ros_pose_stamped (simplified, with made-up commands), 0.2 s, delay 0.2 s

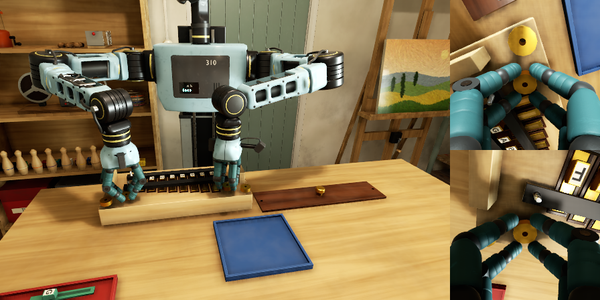R 494 -176 71, 0 0 -100, -40 92 0, 11, tips 19 -14 130, 19 13 130, -19 11 129, -19 -11 129. L 454 79 70, 0 0 -100, 97 -24 0, 7, tips 19 12 130, 19 -12 129, -19 -12 129, -19 12 130. Base. Camera 1083 46 442, -92 4 -40, 4 100 1
right_pose: {position: {x: 0.4943, y: -0.1760, z: 0.0706}, orientation: {x: 0.204, y: -0.979, z: -0.001, w: 0.001}}
right_gripper: {position: 0.0113}
right_thumb: {thumb_x: 0.0185, thumb_y: -0.0144, thumb_z: 0.1301}
right_index: {index_x: 0.0186, index_y: 0.0130, index_z: 0.1296}
right_middle: {middle_x: -0.0186, middle_y: 0.0111, middle_z: 0.1294}
right_ring: {ring_x: -0.0186, ring_y: -0.0114, ring_z: 0.1293}
left_pose: {position: {x: 0.4544, y: 0.0788, z: 0.0703}, orientation: {x: -0.788, y: -0.616, z: 0.002, w: 0.001}}
left_gripper: {position: 0.0075}
left_thumb: {thumb_x: 0.0186, thumb_y: 0.0120, thumb_z: 0.1299}
left_index: {index_x: 0.0186, index_y: -0.0117, index_z: 0.1294}
left_middle: {middle_x: -0.0186, middle_y: -0.0116, middle_z: 0.1293}
left_ring: {ring_x: -0.0186, ring_y: 0.0124, ring_z: 0.1295}
base: {forward: 0.0000, left: 0.0000, turn_left: 0.000}

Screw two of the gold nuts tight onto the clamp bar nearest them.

right_pose: {position: {x: 0.4945, y: -0.1762, z: 0.0675}, orientation: {x: 0.204, y: -0.979, z: -0.001, w: 0.000}}
right_gripper: {position: 0.0140}
right_thumb: {thumb_x: 0.0185, thumb_y: -0.0141, thumb_z: 0.1305}
right_index: {index_x: 0.0186, index_y: 0.0153, index_z: 0.1313}
right_middle: {middle_x: -0.0186, middle_y: 0.0154, middle_z: 0.1312}
right_ring: {ring_x: -0.0186, ring_y: -0.0153, ring_z: 0.1310}
left_pose: {position: {x: 0.4543, y: 0.0783, z: 0.0674}, orientation: {x: -0.788, y: -0.616, z: 0.002, w: 0.000}}
left_gripper: {position: 0.0142}
left_thumb: {thumb_x: 0.0186, thumb_y: 0.0153, thumb_z: 0.1318}
left_index: {index_x: 0.0186, index_y: -0.0148, index_z: 0.1313}
left_middle: {middle_x: -0.0186, middle_y: -0.0148, middle_z: 0.1312}
left_ring: {ring_x: -0.0186, ring_y: 0.0151, ring_z: 0.1315}
